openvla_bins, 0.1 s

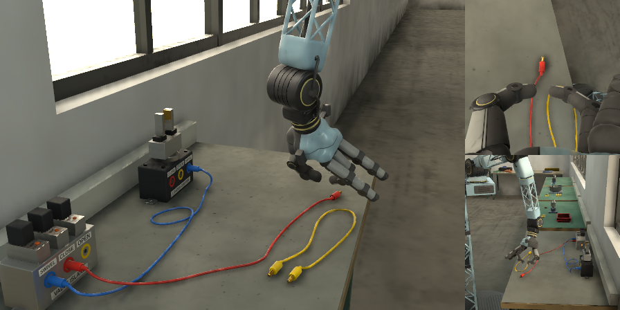R 217 58 1159, 34 69 64, 81 13 -58, 20, tips 0 -23 158, 30 125 157, 0 20 160, -30 124 157. Camera 514, 0 -94 -34

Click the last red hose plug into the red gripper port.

129 130 131 127 131 130 33 128 128 128 128 128 128 128 128 128 128 128 128
